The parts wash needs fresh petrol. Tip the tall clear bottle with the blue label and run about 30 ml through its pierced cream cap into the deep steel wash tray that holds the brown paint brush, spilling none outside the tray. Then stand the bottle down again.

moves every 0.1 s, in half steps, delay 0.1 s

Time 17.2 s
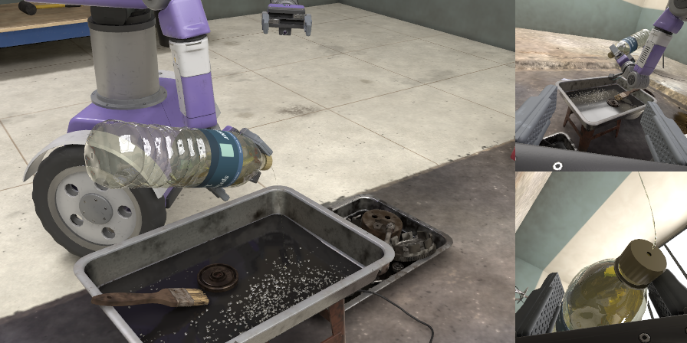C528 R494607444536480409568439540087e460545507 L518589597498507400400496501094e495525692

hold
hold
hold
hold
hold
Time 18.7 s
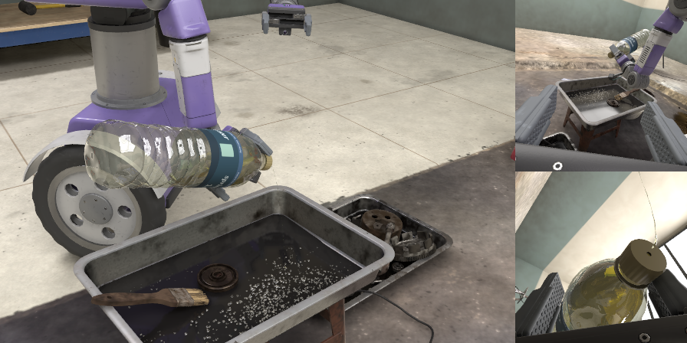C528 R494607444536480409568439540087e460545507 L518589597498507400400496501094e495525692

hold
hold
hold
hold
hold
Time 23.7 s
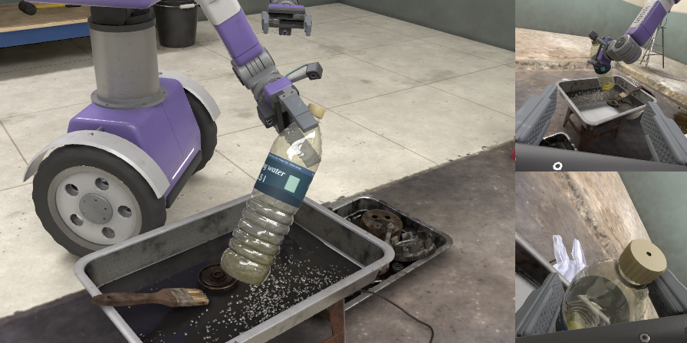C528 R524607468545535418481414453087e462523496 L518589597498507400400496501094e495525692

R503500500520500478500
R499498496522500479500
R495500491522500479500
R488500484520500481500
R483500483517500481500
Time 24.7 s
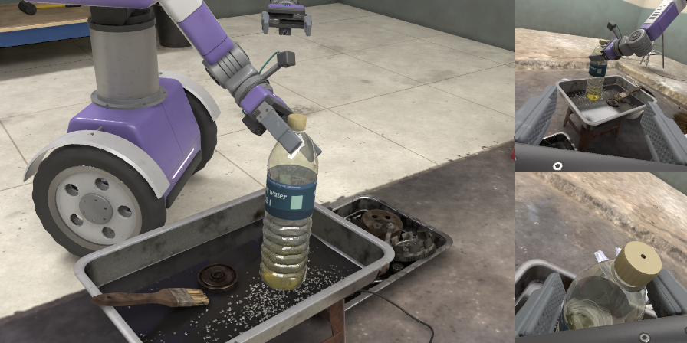C528 R519608462560543432455448427085e445520486 L518589597498507400400496501094e495525692

R497498497501500499505
hold
hold
R501502501501500499500
R501504501506500497500
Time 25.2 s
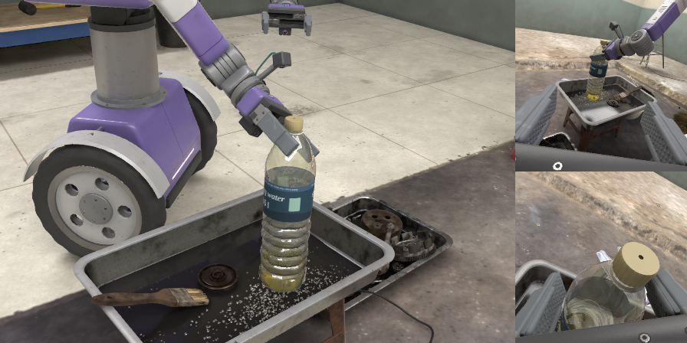C528 R519608462560544433455450426084e444520486 L518589597498507400400496501094e495525692

R499506501507500496500
R499504501506500497505
hold
R501504501503500500500
hold
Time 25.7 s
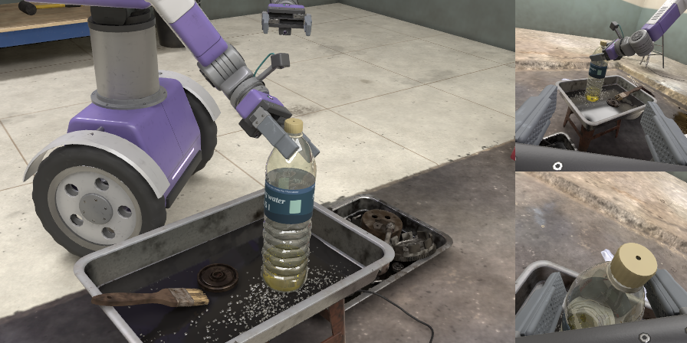C528 R519608462561545435453454424083e443521485 L518589597498507400400496501094e495525692

hold
R499504501500500500505
hold
hold
R500500500500500500500
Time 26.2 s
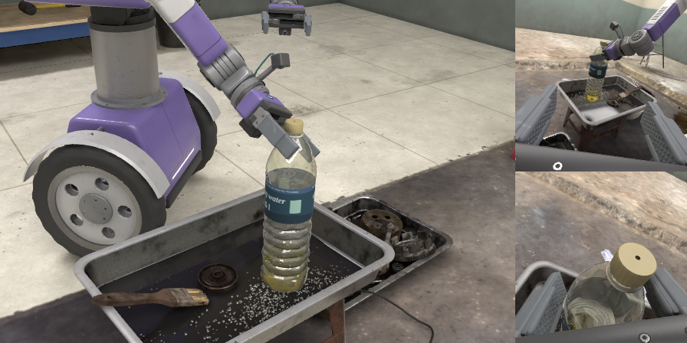C528 R519608462561545435453454424083e443521485 L518589597498507400400496501094e495525692

hold
hold
hold
hold
hold
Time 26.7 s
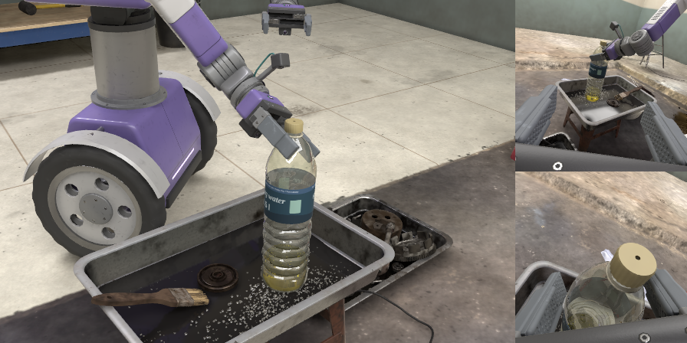C528 R519608462561545435453454424083e443521485 L518589597498507400400496501094e495525692

hold
hold
R500498500500500500511
R500500500
hold
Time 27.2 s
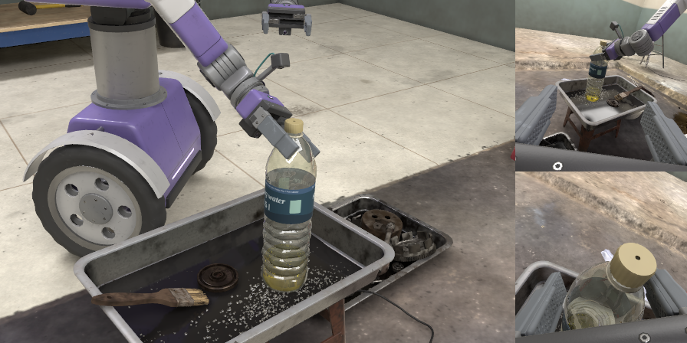C528 R519608462561545435453455424083e443521485 L518589597498507400400496501094e495525692

hold
hold
hold
hold
R494498506
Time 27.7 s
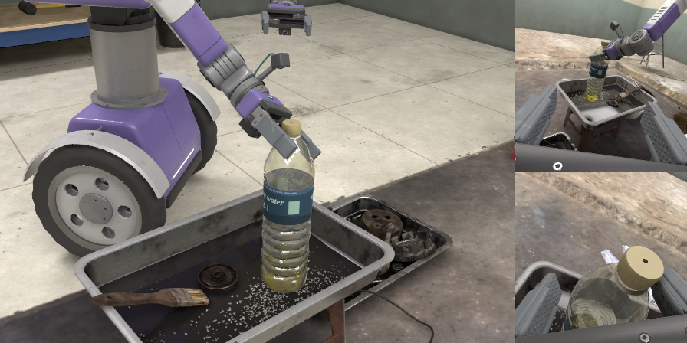C528 R519608462561545435453455424094e443521485 L518589597498507400400496501094e495525692

R487496515503500500500
R475486526
R464474537
R457466547
R451458553
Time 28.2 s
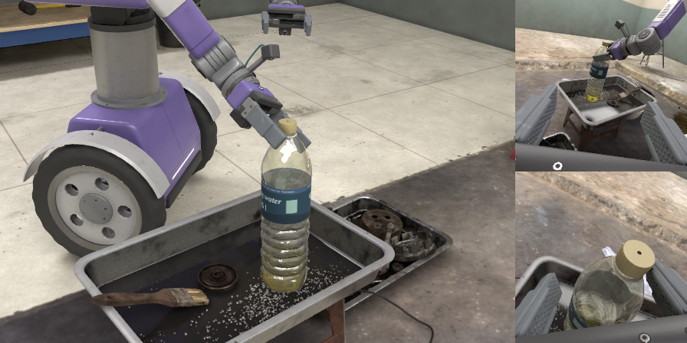C528 R513604469561546436453455424094e439516483 L518589597498507400400496501094e495525692

R451454553
R454452550
R461460540
R474470528
R487482515
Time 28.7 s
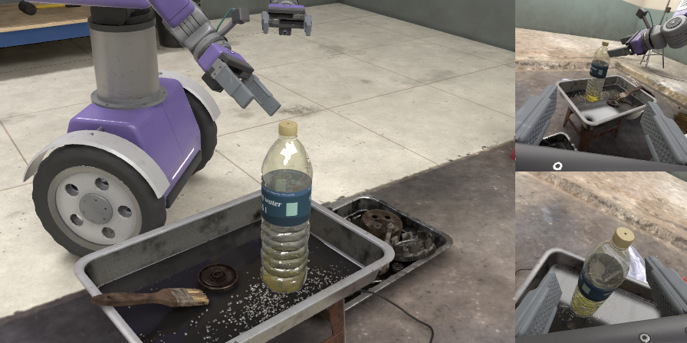C528 R500592483561546436453456424094e434509481 L518589597498507400400496501094e495525692

hold
hold
hold
R500500500
hold
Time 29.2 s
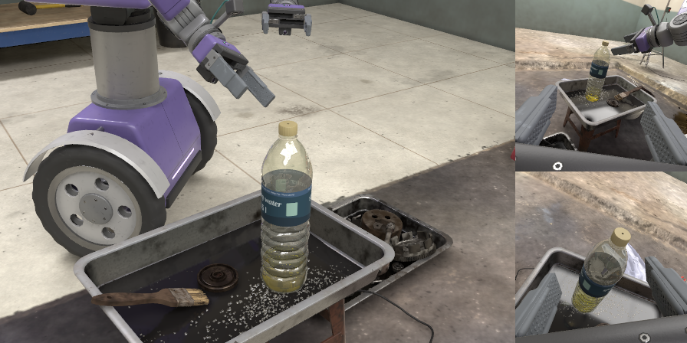C528 R499591483561546435453455424094e434508481 L518589597498507400400496501094e495525692

hold
hold
hold
hold
hold
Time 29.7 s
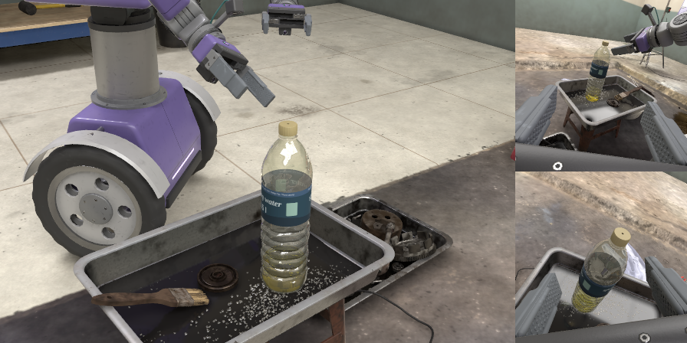C528 R499591483561546435453455424094e434508481 L518589597498507400400496501094e495525692

hold
hold
hold
hold
hold
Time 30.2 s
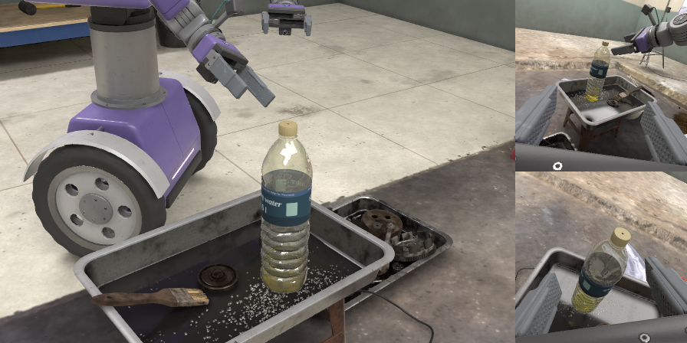C528 R499591483561546436453455424094e434508481 L518589597498507400400496501094e495525692

hold
hold
hold
hold
hold
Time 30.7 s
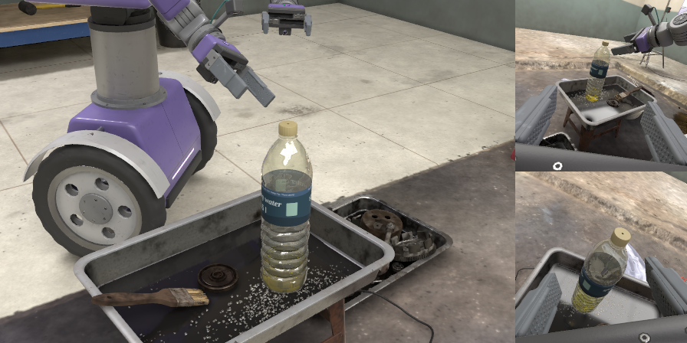C528 R499591483561546436453455424094e434508481 L518589597498507400400496501094e495525692

done
